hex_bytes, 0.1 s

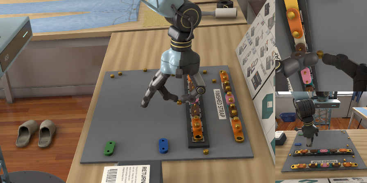R 68 671 1191, -8 100 2, -98 -8 18, 6, tips 0 -18 158, 30 101 173, 0 12 160, -30 99 174. Camera 1512, -4 47 88, 100 9 0

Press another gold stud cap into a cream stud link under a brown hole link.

7F875D80C80380578FFFF8008008008007E78088008008008007EA806
